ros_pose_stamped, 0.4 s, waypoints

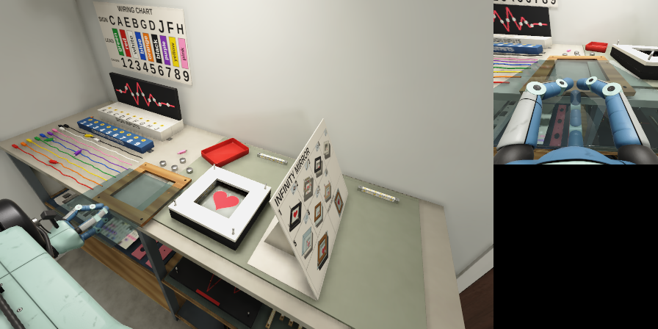R 498 367 886, 85 -52 -2, -47 -75 -46, 10, tips 0 -13 145, 9 5 144, -14 8 146. Base. Camera -11 -26 1445, 79 -7 -61, -7 -100 3
pose: {position: {x: 0.4981, y: 0.3670, z: 0.8862}, orientation: {x: 0.623, y: -0.351, z: 0.698, w: 0.027}}
gripper: {position: 0.0103}
thumb: {thumb_x: 0.0000, thumb_y: -0.0126, thumb_z: 0.1449}
index: {index_x: 0.0089, index_y: 0.0053, index_z: 0.1444}
middle: {middle_x: -0.0144, middle_y: 0.0079, middle_z: 0.1461}
base: {forward: 0.0000, left: 0.0000, turn_left: 0.000}

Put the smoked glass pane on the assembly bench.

pose: {position: {x: 0.4981, y: 0.3670, z: 0.8662}, orientation: {x: 0.635, y: -0.361, z: 0.682, w: 0.030}}
gripper: {position: 0.0210}
thumb: {thumb_x: 0.0000, thumb_y: -0.0175, thumb_z: 0.1464}
index: {index_x: 0.0156, index_y: 0.0092, index_z: 0.1469}
middle: {middle_x: -0.0154, middle_y: 0.0088, middle_z: 0.1466}
base: {forward: 0.0002, left: 0.0002, turn_left: 0.000}
